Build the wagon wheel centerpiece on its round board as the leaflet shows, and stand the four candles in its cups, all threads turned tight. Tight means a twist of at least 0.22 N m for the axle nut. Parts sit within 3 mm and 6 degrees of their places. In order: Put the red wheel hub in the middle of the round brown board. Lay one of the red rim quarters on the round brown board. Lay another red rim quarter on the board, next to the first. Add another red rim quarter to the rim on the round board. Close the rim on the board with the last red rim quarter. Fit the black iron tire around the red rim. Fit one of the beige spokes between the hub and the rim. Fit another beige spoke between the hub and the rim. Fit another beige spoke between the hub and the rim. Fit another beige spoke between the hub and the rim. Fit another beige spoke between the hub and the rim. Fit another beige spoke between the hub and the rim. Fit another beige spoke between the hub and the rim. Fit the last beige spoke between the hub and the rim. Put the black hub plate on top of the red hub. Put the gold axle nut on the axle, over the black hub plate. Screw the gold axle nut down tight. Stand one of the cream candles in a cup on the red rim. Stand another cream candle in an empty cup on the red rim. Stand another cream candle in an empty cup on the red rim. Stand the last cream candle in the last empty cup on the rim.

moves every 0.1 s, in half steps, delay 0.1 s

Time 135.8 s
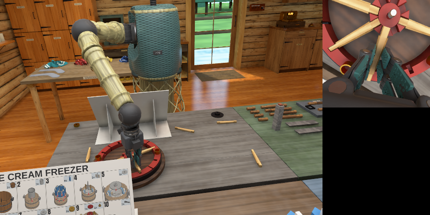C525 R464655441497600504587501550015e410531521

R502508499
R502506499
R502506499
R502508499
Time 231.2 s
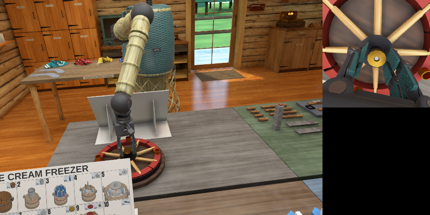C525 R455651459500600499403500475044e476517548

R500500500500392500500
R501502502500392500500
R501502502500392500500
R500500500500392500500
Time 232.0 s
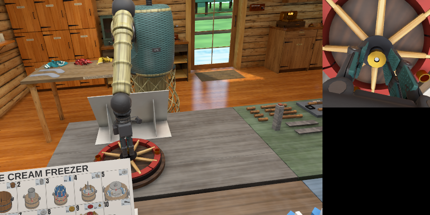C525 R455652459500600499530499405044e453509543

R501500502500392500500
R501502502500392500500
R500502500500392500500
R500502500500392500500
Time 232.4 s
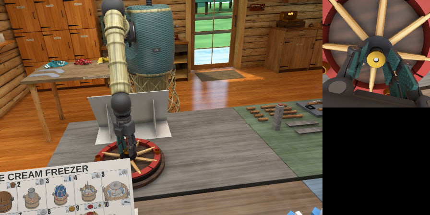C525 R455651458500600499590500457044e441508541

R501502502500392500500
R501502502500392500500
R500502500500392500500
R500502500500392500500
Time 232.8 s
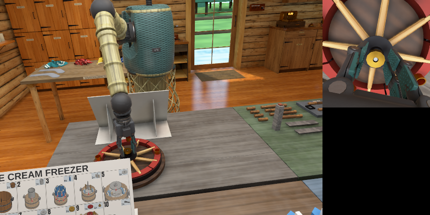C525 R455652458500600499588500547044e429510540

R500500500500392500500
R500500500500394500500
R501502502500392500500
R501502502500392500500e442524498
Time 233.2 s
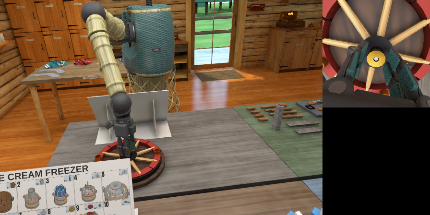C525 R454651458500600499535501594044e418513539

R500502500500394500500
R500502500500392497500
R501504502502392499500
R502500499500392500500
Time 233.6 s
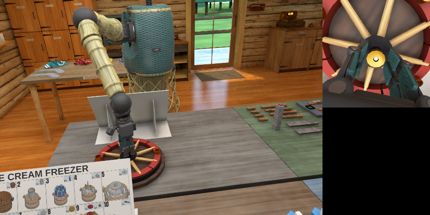C525 R454652458500600500446500584044e407519539

R503500500499392498500
R500502500499392498500
R500502500499400498500
R500502500500438500500
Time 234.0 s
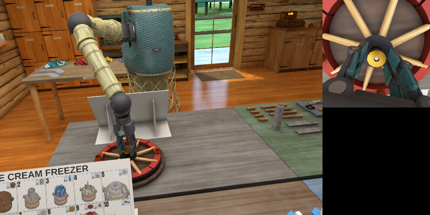C525 R454651458500600500401500517044e399524539

hold
hold
R501500502
R501500502500500500476
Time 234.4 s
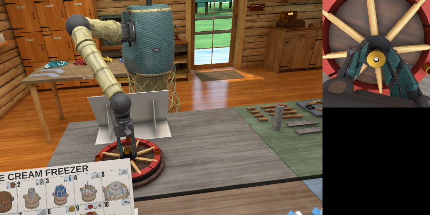C525 R454652458500600500401500489044e398526539

R500500500500504500500
R501500502498506501500
R501500502498508501500e497500500
R501500502500516500500e495496504
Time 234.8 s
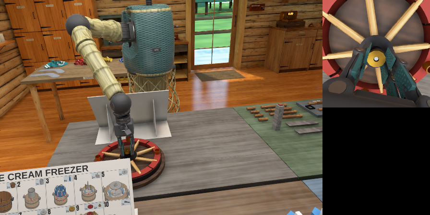C525 R454651458500600499400500492031e398525539

R501500502500550500500
R501500502500586500500
R503500500500604500500
R501500502500608500500e530472501
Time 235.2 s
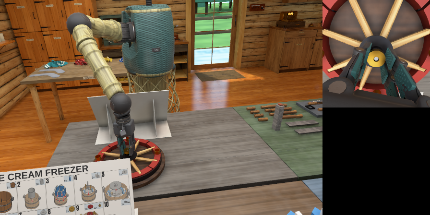C525 R454651458500600499404500528031e400523539

R501500502500608500500
R501500502500608500500
R501500502500606500500
R501500502500606500500
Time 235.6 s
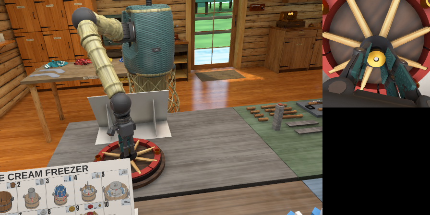C525 R454652458500600499456501590031e408518539

R501500502501608502500e544476503
R501500502501608502500
R501500502501606502500
R501500502501606502500
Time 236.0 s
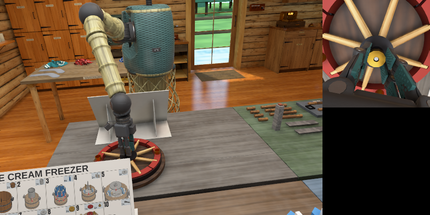C525 R454652458501600499535501594031e418513539

R502500503501606502500
R502500503501606502500
R502500503500606500500
R502500503500606500500
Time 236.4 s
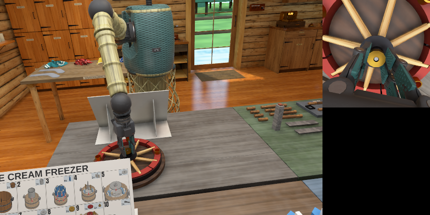C525 R455652458500600499592500538031e430510540

R502500503501606502500
R502500503503608500500e550494508
R502500503500608500500
R501500504500608500500
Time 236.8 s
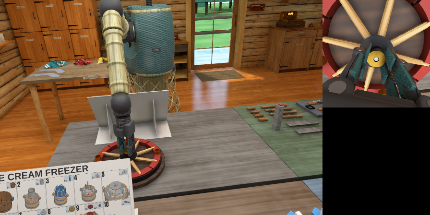C525 R455652458500600499595499469031e442508541

R502500503500606500500
R502500503500606500500
R502500503500608500500
R502500503500606500500
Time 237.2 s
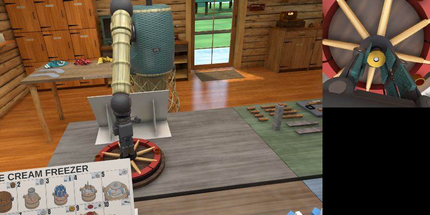C525 R455652458500600499532499405031e454509543

R501500502500606500500
R501500502500608500500
R501500502500608500500
R501500502500606500500
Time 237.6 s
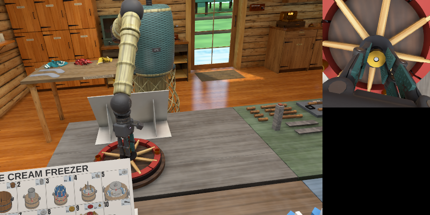C525 R455652458500600499462499408031e466512546

R501500502500606500500
R501500502500600500500
R501500502500562500500
hold
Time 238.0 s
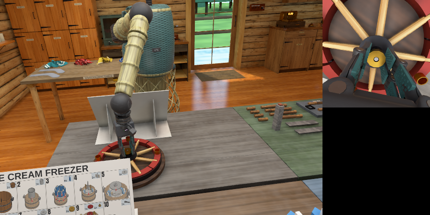C525 R455652458500600499404500472031e476517548

hold
hold
R501498502500496500513
R501498502500494500500
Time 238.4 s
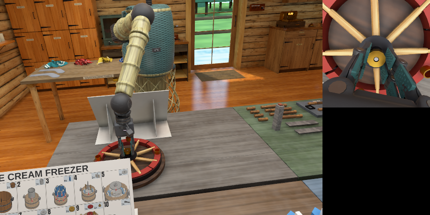C525 R455652458500600499402500481031e477518548

R501498502500490500500
R498502501500482500500
R498504501500458500500
R500504500501430502500
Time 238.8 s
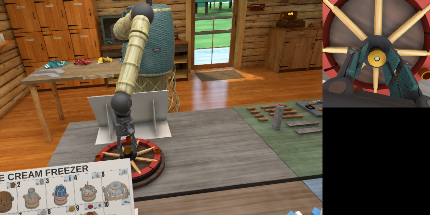C525 R455651459500600499404500473044e476517548

R500502500500418500500
R500500500500416500500
R500500500500416500500
R501502502500422500500
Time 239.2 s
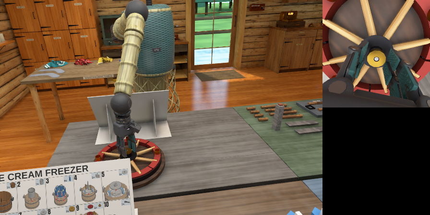C525 R455652458500600499429500430044e469513546

R500502500500452500500
hold
hold
R500500500502504499476
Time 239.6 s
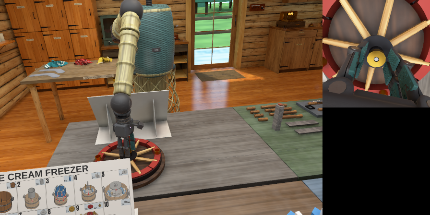C525 R455652458500600499467499405044e464512545

R500500500502506499500
R500502500500508500500
R501502502500512500500
R501502502500526500500
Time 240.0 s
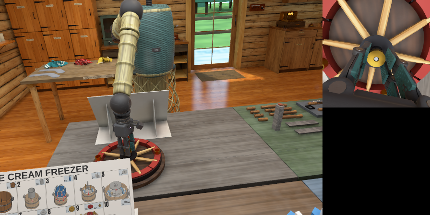C525 R455652458501600500464500407032e464512545

R500502500500542500500
R500502500500550500500
R501502502501552502500
R500502500501546502500
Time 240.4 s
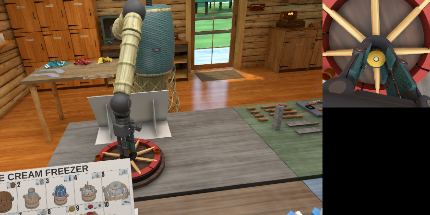C525 R455652458501600500439500421032e468513546

R500500500500542500500
R500500500498538501500
R500500500498532501500
R501500502500528500500
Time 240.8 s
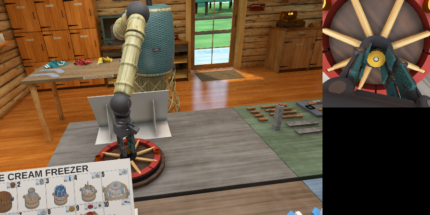C525 R455652458501600500417500444032e472515547

R501500502501526502500
R501500502501518502500
R501500502500510500500
R500500500500506500500
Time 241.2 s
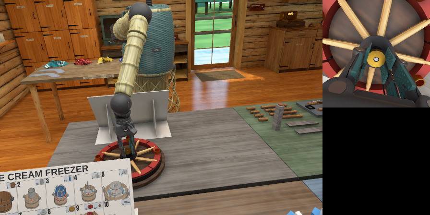C525 R455652458500600500409500459031e474516547

R500500500500506500500
R500500500500508500500
hold
R501500502500504500500
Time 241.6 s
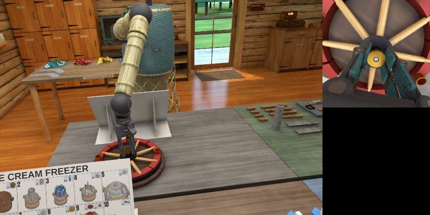C525 R455652458500600500407500463031e475517547

hold
hold
R500498500500502500515
hold
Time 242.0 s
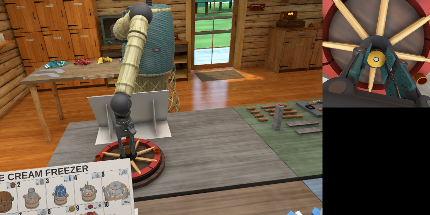C525 R455652458500600500407500464031e475517548

R501496502
R501494502
R501478502
R499456506500498500500
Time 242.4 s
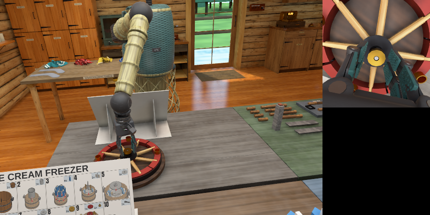C525 R455650458500600500407500464046e475516548

R496430522
R493414542
R491404563500496500500
R490400581501494502500
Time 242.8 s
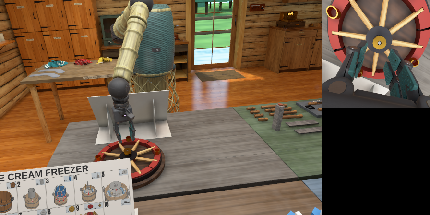C525 R454637463501600499407500463046e476503553

R486398589503492500500
R486400589503490500500
R486400589503490500500
R486400589503490500500
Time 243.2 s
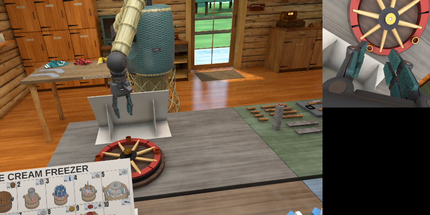C525 R451614481500600499409500458046e478479568

R487406591503490500500
R486414597503490500500e468400589
R482436609503490500500e429394586
R479462621502490499500e438410584
